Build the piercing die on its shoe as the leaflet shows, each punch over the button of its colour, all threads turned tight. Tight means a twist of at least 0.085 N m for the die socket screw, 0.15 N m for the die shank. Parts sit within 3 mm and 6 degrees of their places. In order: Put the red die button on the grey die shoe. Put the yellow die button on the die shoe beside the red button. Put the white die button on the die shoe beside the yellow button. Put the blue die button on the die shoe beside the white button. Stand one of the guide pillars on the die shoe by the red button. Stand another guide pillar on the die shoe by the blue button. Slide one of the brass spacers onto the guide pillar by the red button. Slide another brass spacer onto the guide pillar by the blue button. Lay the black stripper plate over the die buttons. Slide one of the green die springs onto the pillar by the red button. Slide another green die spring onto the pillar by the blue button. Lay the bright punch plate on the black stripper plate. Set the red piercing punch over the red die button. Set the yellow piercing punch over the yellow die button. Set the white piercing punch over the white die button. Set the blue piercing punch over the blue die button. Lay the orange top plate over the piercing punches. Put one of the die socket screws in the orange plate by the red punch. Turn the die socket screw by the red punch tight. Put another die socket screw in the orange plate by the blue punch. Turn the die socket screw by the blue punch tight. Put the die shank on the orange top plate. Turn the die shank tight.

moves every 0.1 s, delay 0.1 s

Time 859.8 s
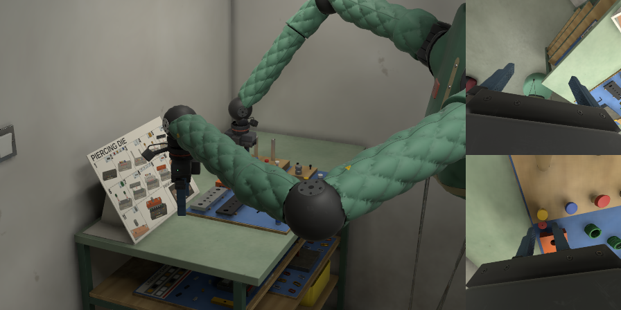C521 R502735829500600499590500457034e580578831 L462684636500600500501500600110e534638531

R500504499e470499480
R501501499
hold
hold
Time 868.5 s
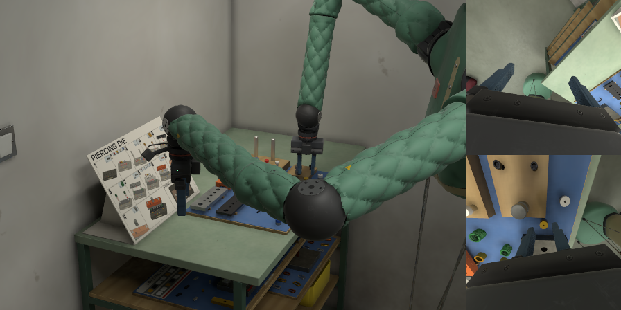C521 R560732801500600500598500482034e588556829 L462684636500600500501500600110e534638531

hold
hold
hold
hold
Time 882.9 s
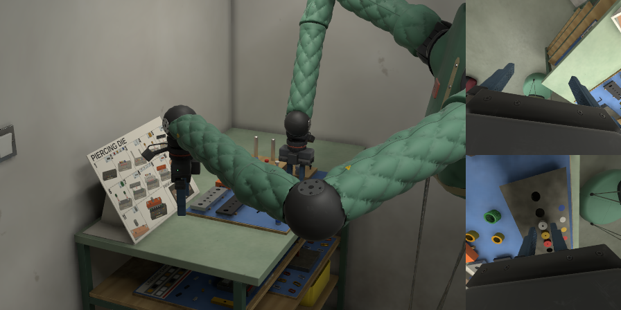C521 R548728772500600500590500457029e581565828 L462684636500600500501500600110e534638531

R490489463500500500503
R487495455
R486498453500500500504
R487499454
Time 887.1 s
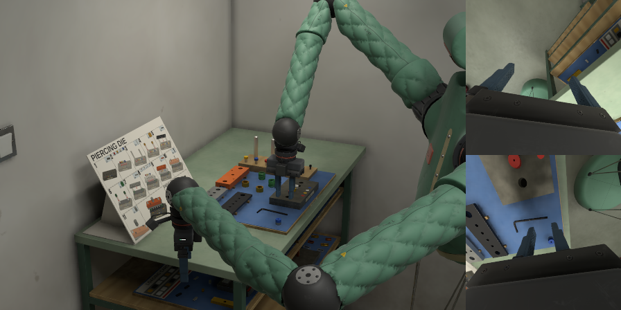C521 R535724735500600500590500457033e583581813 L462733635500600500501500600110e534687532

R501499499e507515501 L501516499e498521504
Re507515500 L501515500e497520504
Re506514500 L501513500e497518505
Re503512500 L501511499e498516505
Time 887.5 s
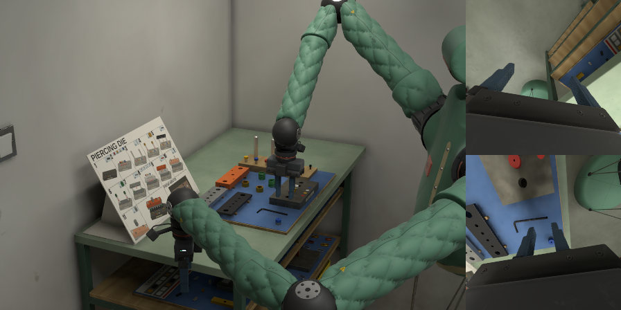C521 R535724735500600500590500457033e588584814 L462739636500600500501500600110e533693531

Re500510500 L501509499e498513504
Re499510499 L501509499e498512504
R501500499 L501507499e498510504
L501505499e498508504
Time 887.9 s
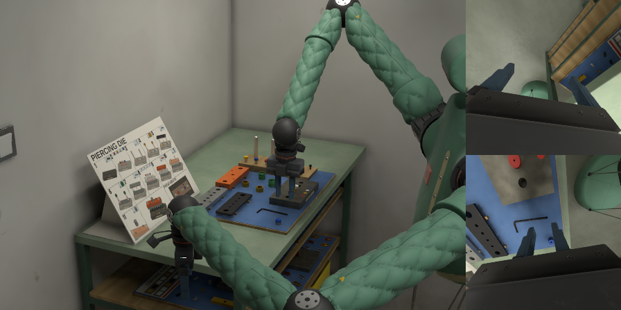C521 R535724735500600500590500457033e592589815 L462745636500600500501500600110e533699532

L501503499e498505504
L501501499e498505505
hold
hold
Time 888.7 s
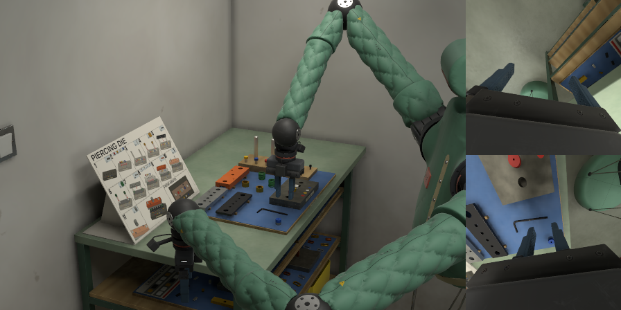C521 R535725734500600500590500457033e591591815 L462746635500600500501500600110e533700531

R490503468e463518488
R489509466e458521485
R491513470500500500500e459516480
R495513481e470510483
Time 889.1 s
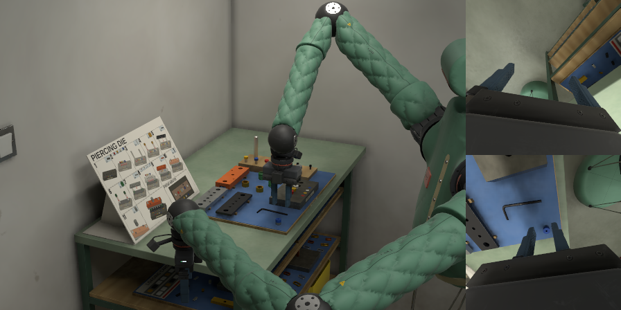C521 R530728721500600500590500457033e576596809 L462746635500600500501500600110e533700532

R499511492
R501506498
L501498500
hold
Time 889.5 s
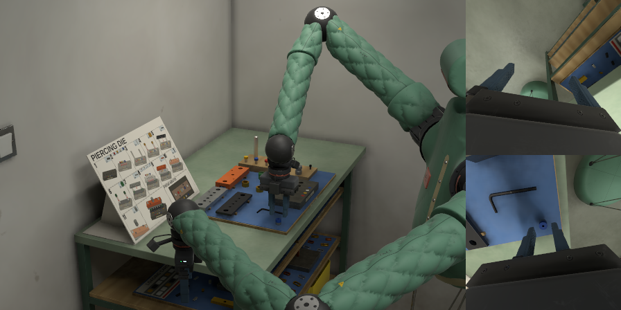C521 R530732718500600500590500457033e573598807 L462746635500600500501500600110e533700531

hold
hold
hold
hold
R501504500
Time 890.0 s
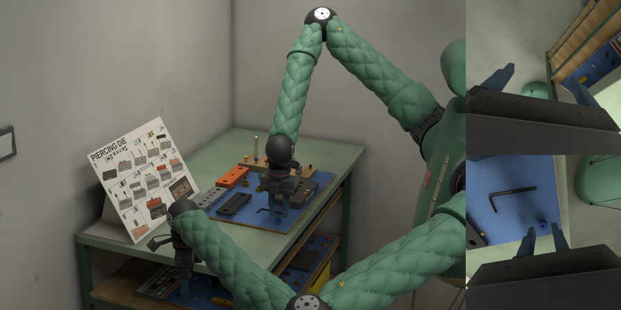C521 R529732718500600500590500457033e573598807 L462746635500600500501500600110e533700532

R500509500
R500511500
R500509499
R501506499
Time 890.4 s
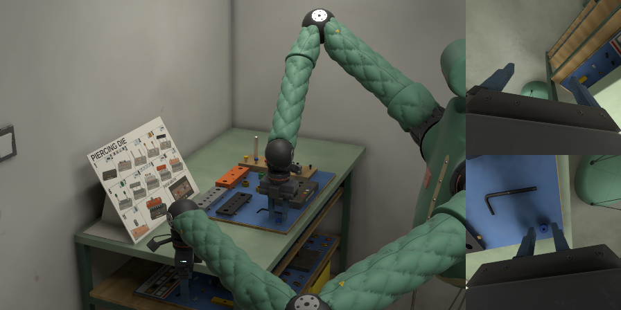C521 R529736718500600500590500457033e571599806 L462746635500600500501500600110e533700532

hold
hold
R502498499500500501468
hold
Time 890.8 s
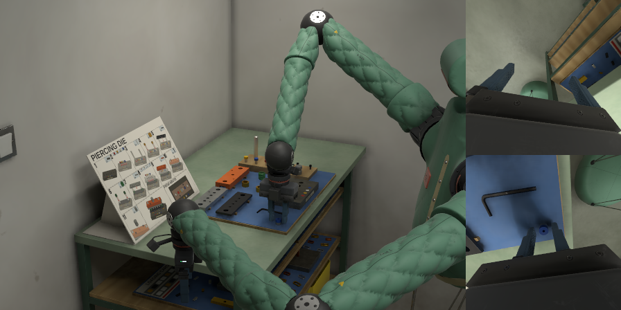C521 R529737718500600500590500457033e570600806 L462746635500600500501500600110e533700532

hold
hold
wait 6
R500499500
hold
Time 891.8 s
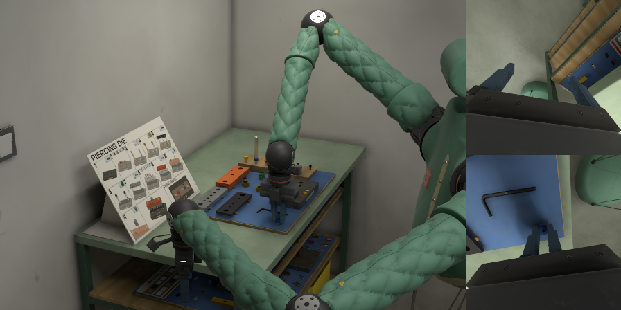C521 R529737718500600500590500457016e570600806 L462746635500600500501500600110e533700532

hold
hold
R501495499
R501489500
R503480506
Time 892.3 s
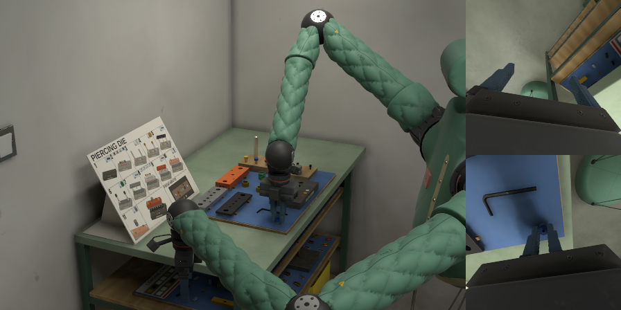C521 R529735718500600500590500457016e571599807 L462746635500600500501500600110e533700532

R507475515
R512480529
R516488541
R517493547
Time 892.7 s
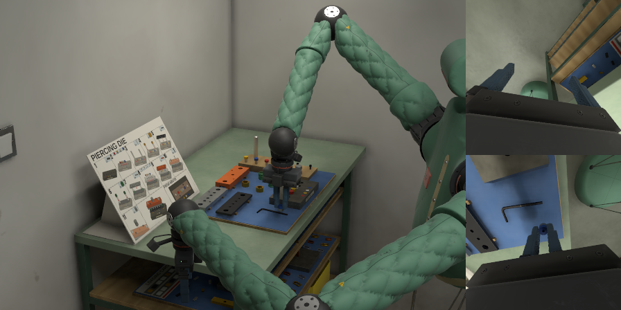C521 R533728730499600499590500457016e587600819 L462746635500600500501500600110e533700532

R517494551
R518494550e552527537
R518494548e552530533
R516495543e547529527
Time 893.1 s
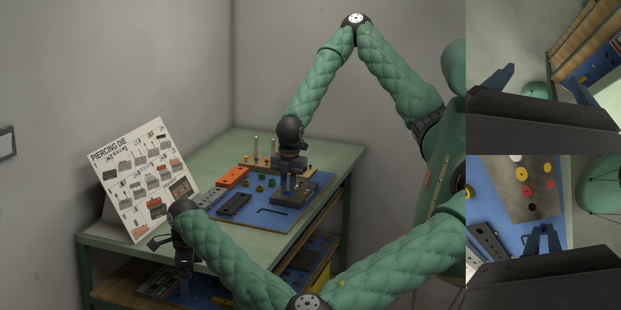C521 R541726751499600499590500457016e614611836 L462746636500600500501500600110e533700531

R513496537e540526521
R512495534e535527516
R511495531e531519511
R511496529e523496501
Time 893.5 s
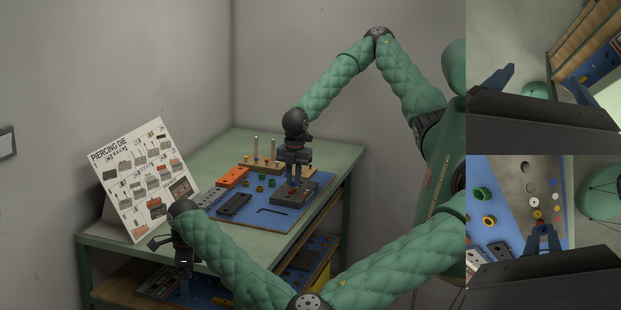C521 R546725765499600499590500457016e633624845 L462746635500600500501500600110e533700531

R511496528e516470491
R511498527e512467489
R510505526e510483494
R508510520e504500499
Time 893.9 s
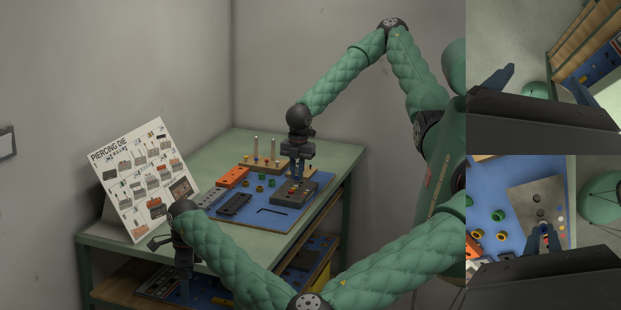C521 R549725775499600500590500457016e640613842 L462746635500600500501500600110e533700531

R504511511
R502507503
hold
hold
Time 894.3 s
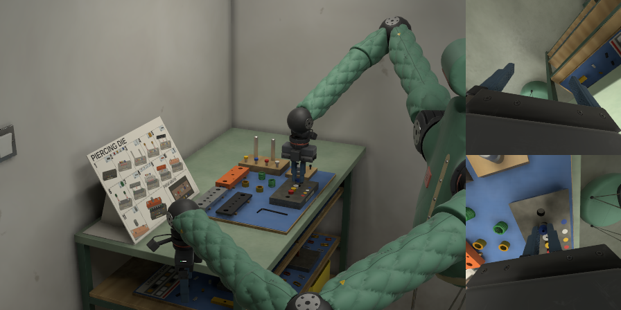C521 R551730779500600500590500457016e643612842 L462746636500600500501500600110e533700532

R501498499
hold
hold
hold
hold
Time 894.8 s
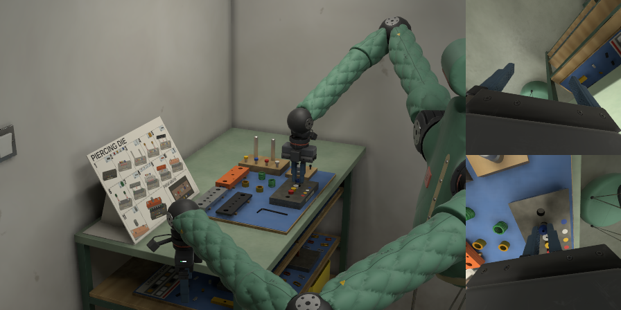C521 R551730779500600500590500457016e643613842 L462746635500600500501500600110e533700532

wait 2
R502499499
R502500499
R502502499
R501502499501500499500
R501503499
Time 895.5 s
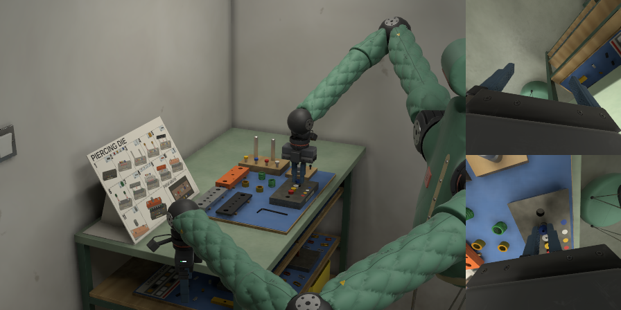C521 R551730779500600500590500457016e642613842 L462746635500600500501500600110e533700532

R501503499500500500500
R501503500
R501502500
R501501500
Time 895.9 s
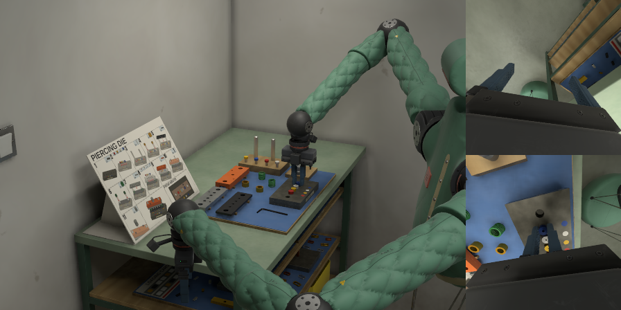C521 R551732779500600500590500457016e641615843 L462746635500600500501500600110e533700532

hold
hold
R501499499500500500512
hold
hold
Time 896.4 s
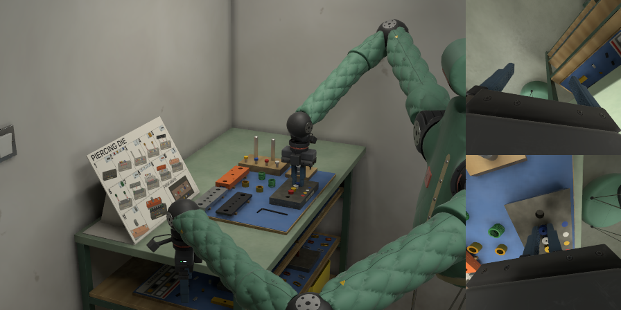C521 R551733779501600500590499457022e641615843 L462746635500600500501500600110e533700532

hold
hold
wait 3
R502498500
hold
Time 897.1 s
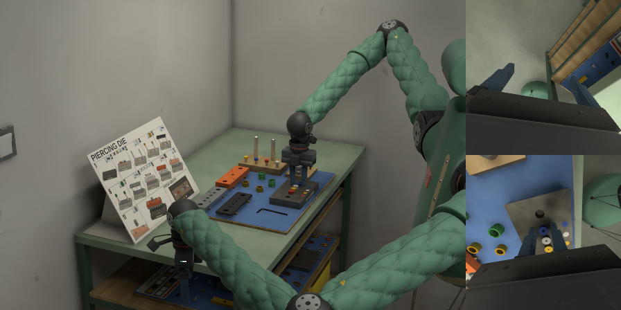C521 R551733779500600500590500457028e641615843 L462746635500600500501500600110e533700532

hold
hold
R501493500
R500486501
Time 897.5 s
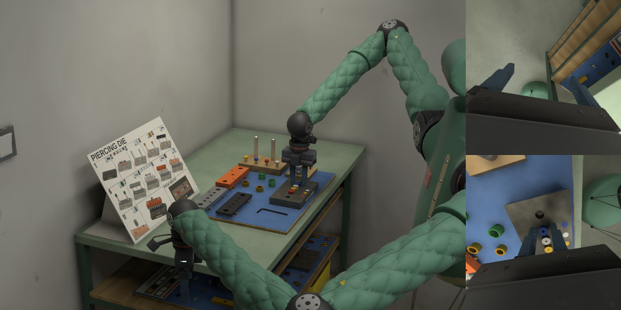C521 R551733779500600500590500457028e641615843 L462746635500600500501500600110e533700532

R497478506
R494472514
R487474528
R480479539
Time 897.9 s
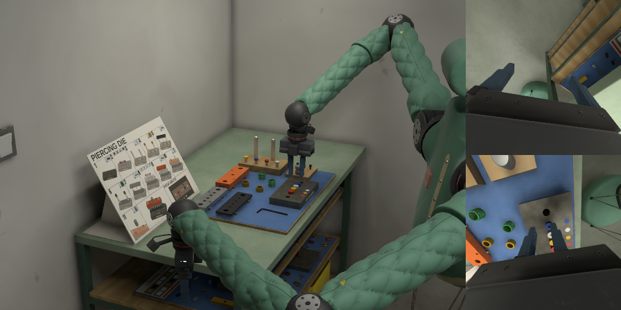C521 R548723786500600500590500457028e646609840 L462746635500600500501500600110e533700532

R477482545e500502501
R477483546501500500503
R477483545
R477483545
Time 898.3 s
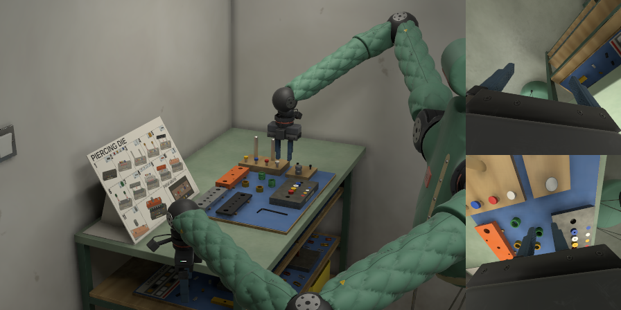C521 R537716806501600500590500457031e648609840 L462746636500600500501500600110e533700532

R477482546e491512505
R477482546e488513505
R476482546e485514505
R477483545e484517506
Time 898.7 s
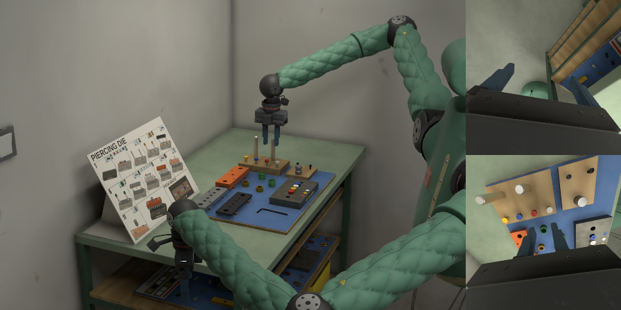C521 R527709826500600500590500457031e646613842 L462746635500600500501500600110e533700531

R478484543e482516505
R480485541e481514504
R484492534e480514504
R488500525e481514504
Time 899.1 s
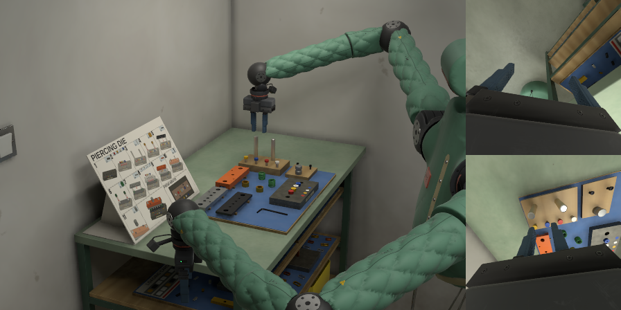C521 R518704844501600500590499457031e642617844 L462746636500600500501500600110e533700531

R494507514e484512503
R498508504e488509502
R501505499e491506501
Re492505501
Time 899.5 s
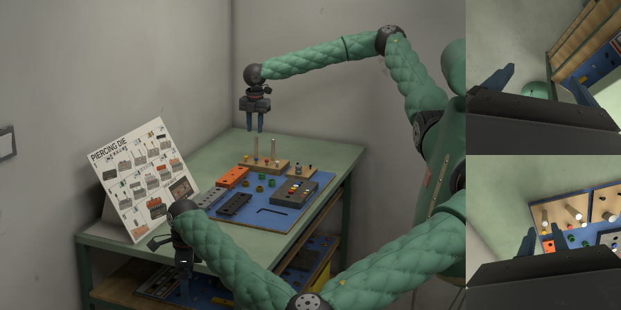C521 R516708848500600500590500457031e640620844 L462746636500600500501500600110e534700531

hold
hold
hold
R503501499
R505505499
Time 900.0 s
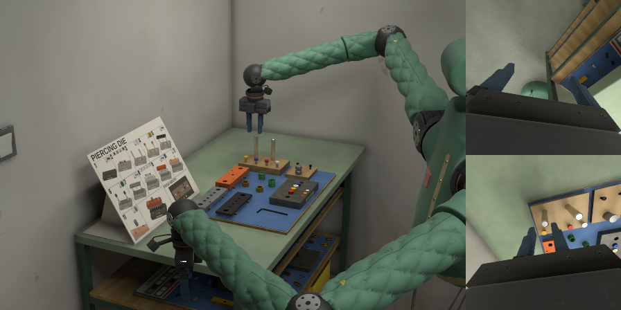C521 R516708847500600501590500457031e640621845 L462746635500600500501500600110e534700531

R505510500
R504514500e491509502
R503517499e490510502
R502516499e491512503
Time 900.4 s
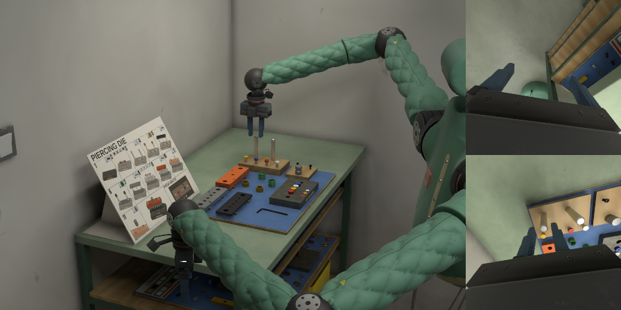C521 R517714848500600500590500457031e639623845 L462746635500600500501500600110e533700531

R502512499e491512503
R502507499e492509502
R502503499e492506501
Re492506501
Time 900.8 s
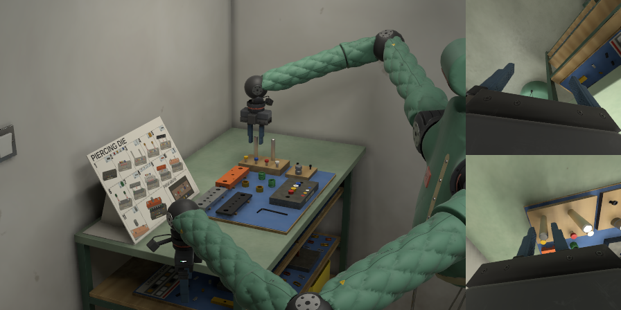C521 R517719848500600500590500457031e639625846 L462746636500600500501500600110e534700531

hold
hold
R502497499500500500469
hold
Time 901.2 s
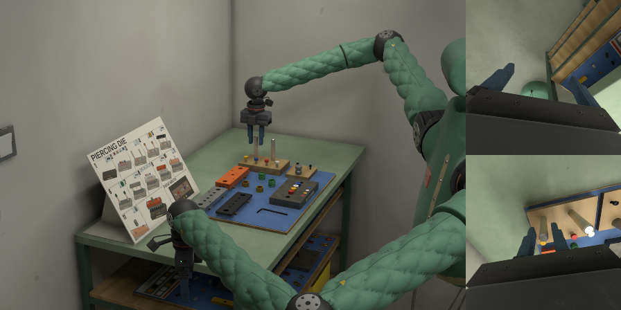C521 R517719848500600500590500457031e639625846 L462746635500600500501500600110e534700531

hold
hold
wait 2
R502493499
R502486499
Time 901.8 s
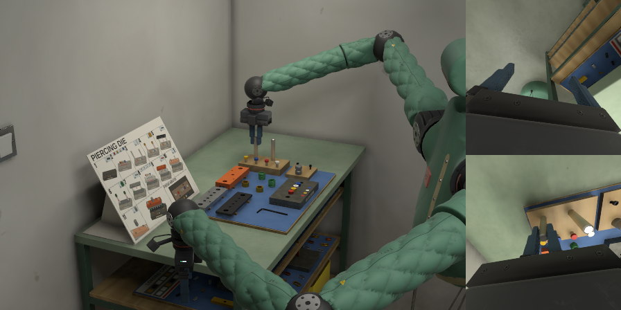C521 R517719848500600500590500457016e639625846 L462746635500600500501500600110e534700531

R502475498e495492497
R503466495e497488496
R505464485e500486495
R509469472e501486495
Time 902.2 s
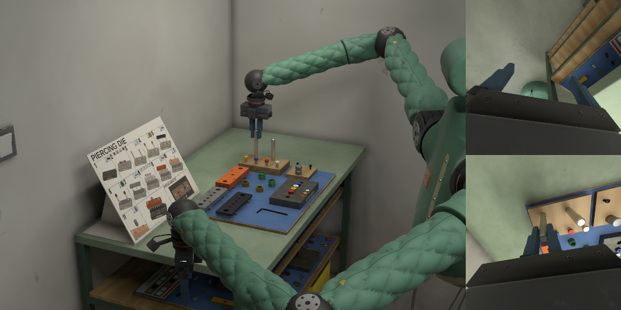C521 R517709846500600500590500457016e641619844 L462746636500600500501500600110e534700531

R512481459e500487495
R514491450e498489496
R515498447e496492497
R515499446e495493497
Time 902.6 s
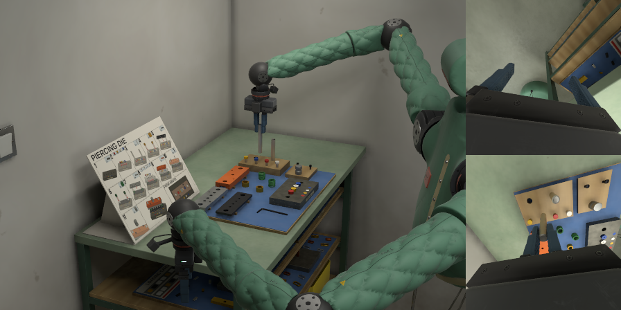C521 R522703829500600501590500457016e644612842 L462746635500600500501500600110e534700531

R515499446e493494497
R515499447e490494497
R516499446e488493497
R516499446e486495497
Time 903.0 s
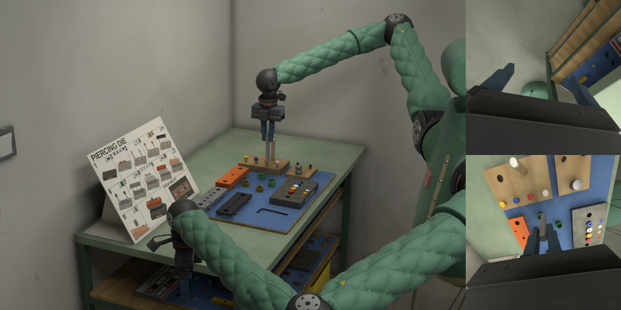C521 R528704806500600501590500457016e643607840 L462746635500600500501500600110e533700531

R516499446e483493495
R515499447e480491494
R515499446e476489492
R515499446e473488490
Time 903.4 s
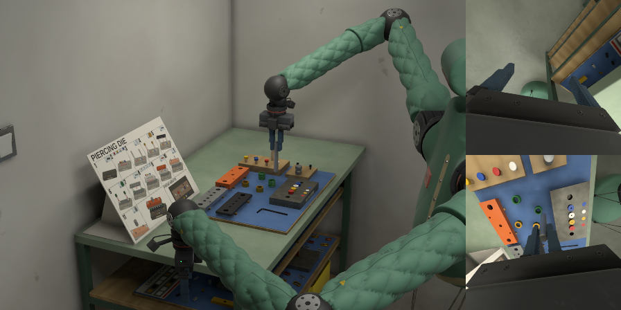C521 R533704784500600501590500457016e638602837 L462746635500600500501500600110e533700531

R515499446e471486488
R514500448e468484486
R512507458
R509513470
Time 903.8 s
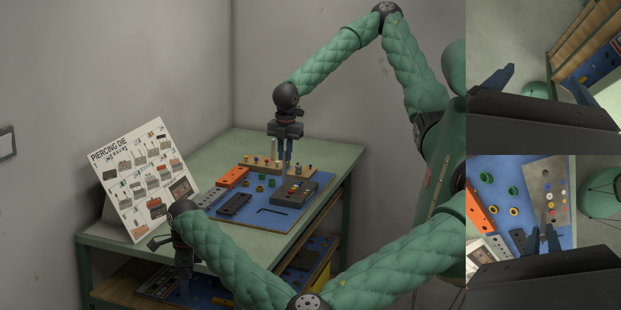C521 R539705762500600501590500457016e628596832 L462746635500600500501500600110e533700532

R505514484
R503512494
R501505499
hold
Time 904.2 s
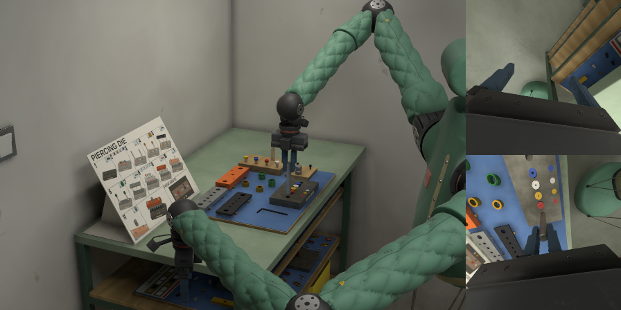C521 R540711756501600500590500457016e623596831 L462746636500600500501500600110e533700532

hold
hold
R501498499
hold
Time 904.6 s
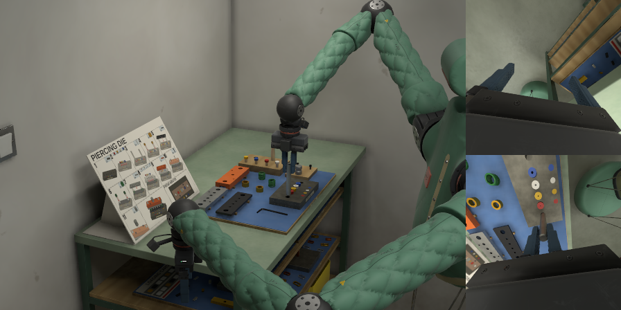C521 R540711756500600500590500457016e623596831 L462746635500600500501500600110e533700531

hold
hold
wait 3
R501499499
R501501499
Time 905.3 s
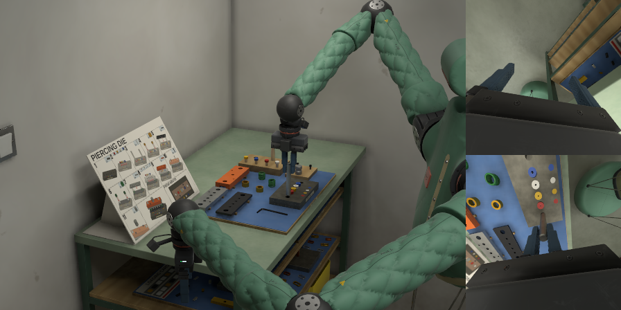C521 R540712756500600500590500457016e623596831 L462746635500600500501500600110e533700532

R501502499
R501503499
R501503499
R501503499
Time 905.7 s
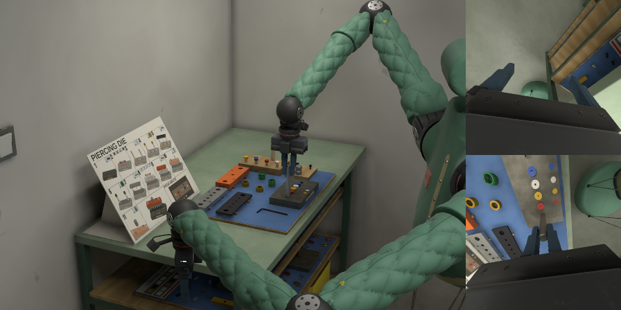C521 R540713756500600500590500457016e622596831 L462746635500600500501500600110e533700532

R502504499
R502504499
R501503499
R501503499
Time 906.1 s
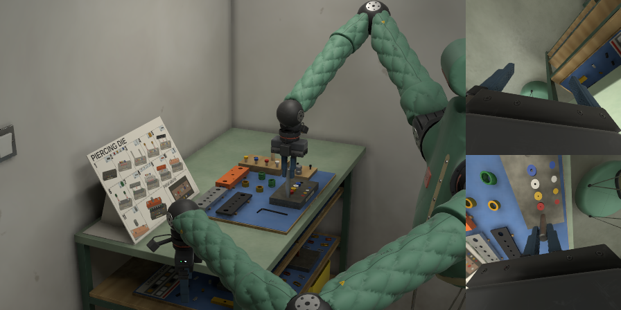C521 R540716756500600500590500457016e620597831 L462746636500600500501500600110e533700532

R502503499
R502502500
R502501500
hold
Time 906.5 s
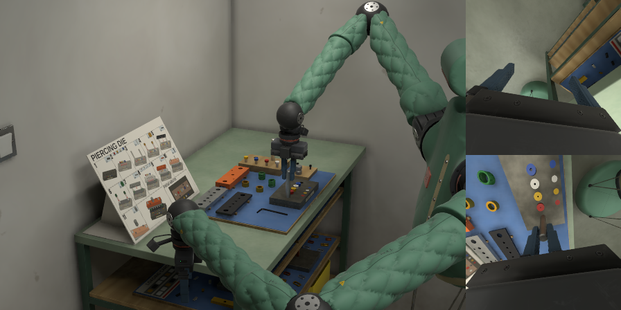C521 R540718756500600500590500457016e619598831 L462746635500600500501500600110e533700531

hold
R501498499
hold
R501498499500499500511
hold
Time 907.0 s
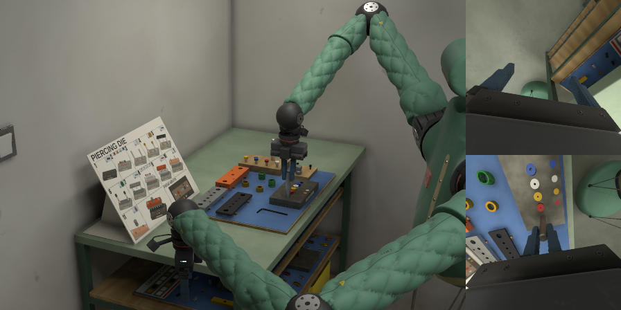C521 R540718756500600500590500457016e619598831 L462746635500600500501500600110e533700532

hold
hold
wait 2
R502494499
R502487500
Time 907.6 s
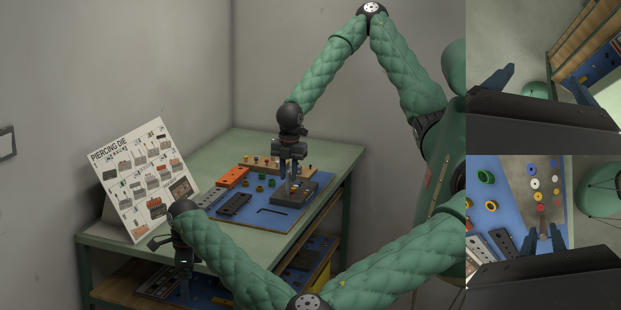C521 R540718756500600500591500458027e619598831 L462746635500600500501500600110e533700532

R501477501
R500470505
R499472519e519499504
R498480534
